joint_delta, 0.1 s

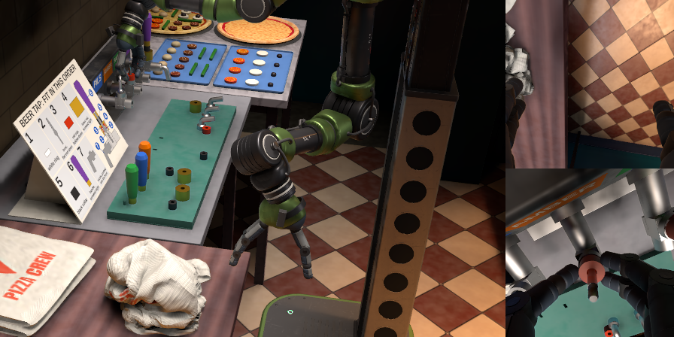R joints 10 37 54 38 -84 98, 697 -266 132, 1 -2 -100, -35 -94 2, 21, tips 0 -19 146, 12 19 147, -12 18 146. L joints 60 -13 115 -36 -110 -66, 183 516 103, 10 17 -98, -100 -1 -10, 126, tips 0 75 145, 12 -74 147, -12 -74 147. Torso joints 749. Base. Camera 107 1697 994, 9 -86 -50, -99 -14 6

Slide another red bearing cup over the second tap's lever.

R500500500500500500508t500494500i500505500m500506500 B500500500
